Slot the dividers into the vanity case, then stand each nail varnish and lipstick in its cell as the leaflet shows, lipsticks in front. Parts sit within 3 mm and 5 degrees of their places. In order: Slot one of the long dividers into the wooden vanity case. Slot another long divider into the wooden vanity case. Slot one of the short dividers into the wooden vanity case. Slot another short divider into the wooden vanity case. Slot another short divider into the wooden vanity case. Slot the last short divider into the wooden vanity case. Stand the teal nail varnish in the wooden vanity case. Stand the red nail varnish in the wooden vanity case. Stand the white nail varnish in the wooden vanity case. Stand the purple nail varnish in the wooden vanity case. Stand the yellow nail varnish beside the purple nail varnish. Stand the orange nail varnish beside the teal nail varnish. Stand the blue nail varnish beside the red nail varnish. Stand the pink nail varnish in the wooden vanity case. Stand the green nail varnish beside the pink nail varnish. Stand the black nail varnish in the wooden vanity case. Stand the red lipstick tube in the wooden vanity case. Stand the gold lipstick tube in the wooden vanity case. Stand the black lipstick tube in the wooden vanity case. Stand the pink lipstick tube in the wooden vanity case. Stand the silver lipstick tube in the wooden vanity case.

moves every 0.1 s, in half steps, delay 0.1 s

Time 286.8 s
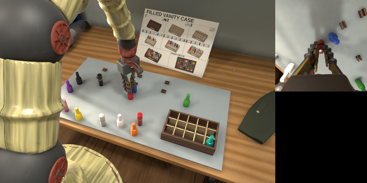C546 R489684435500600500577500564015e474529374

R500476496
R502452494
R511422489
R522406477
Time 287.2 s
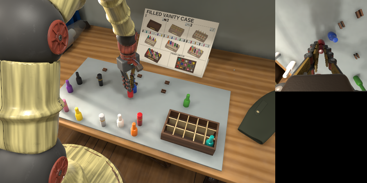C546 R489678434500600500577500564014e474526372

R541410462499498502500
R557426447499494502500
R571452435498486499500
R579472430498478499500
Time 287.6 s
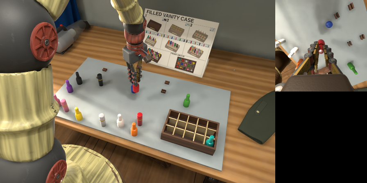C546 R498661426500600501575500566014e476513361

R581488425498478499500
R582494423498480499500
R582496423498482499500
R582496423499484497500
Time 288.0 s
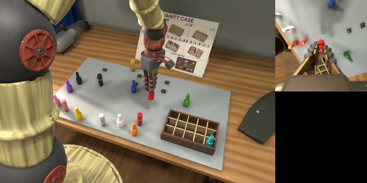C546 R515659410499600500564500577014e484509352

R582496423499484497500
R582498423499482497500
R584498423498482499500
R584498423498484499500
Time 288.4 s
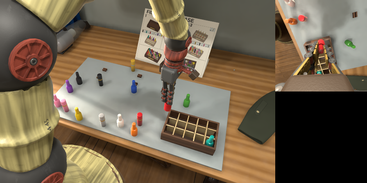C546 R532659394500600500553500585014e492507343

R582496423499484497500
R580496422499484497500
R580496424499484497500
R577498429498484499500
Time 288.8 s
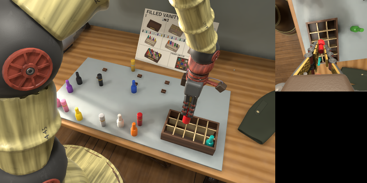C546 R550659379499600500543500590014e501507335

R561498444498486499500
R539496462499492497500
R518496481499496497500
hold
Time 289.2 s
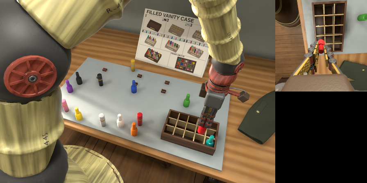C546 R561659368500600500536500593014e508508330

hold
hold
hold
hold
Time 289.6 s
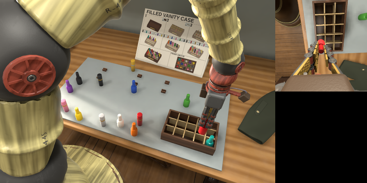C546 R561659368500600500535500594014e508508329

hold
R496496499
hold
R496496499
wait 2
R496510499
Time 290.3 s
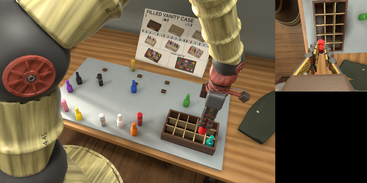C546 R561659368500600500535500594014e508508329

R496526500
R494546500
R496558499
R496566499
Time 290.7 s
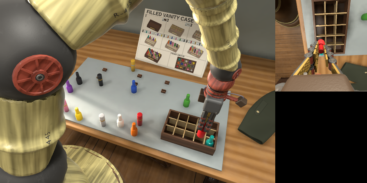C546 R561665368500600499535501594014e511511331

R496562499
R496546499
R496530499
R498514499
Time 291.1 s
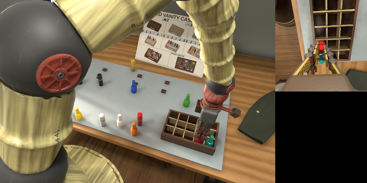C546 R561679368499600500535501594014e516520335

R496506499501500498513
R498500499
R498498499500500500500
hold
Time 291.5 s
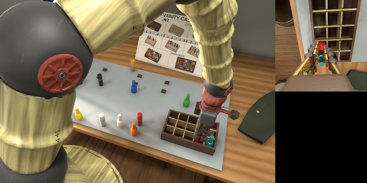C546 R561681368500600500535500594014e517521336

hold
hold
R496496499
hold
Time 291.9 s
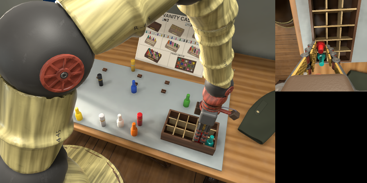C546 R561681368500600500535500594027e517522336

hold
hold
R498476499
R494454500
R465446508
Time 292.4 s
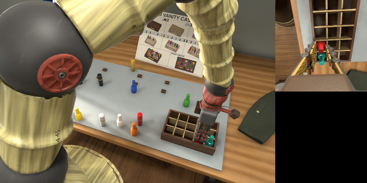C546 R561678368500600500535500594027e517521336

R429458517500500500509
R404476526
R396490530
R391498530
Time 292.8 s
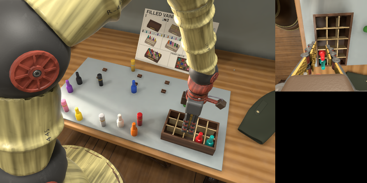C546 R548671371501600500535500594027e507512336

R391498530
R389498529
R389496529
R389498529
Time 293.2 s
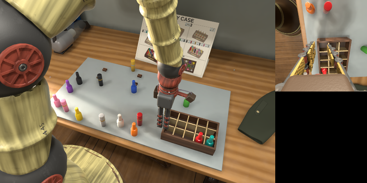C546 R523671379501600499535500594036e494509340

R389498529
R389498529
R391498530
R394498529
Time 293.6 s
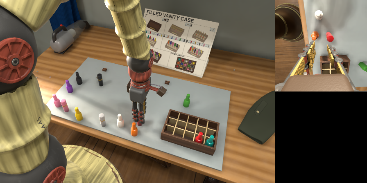C546 R499671385501600499535500594036e481507345

R399498527
R424502519
R450506512
R477504504
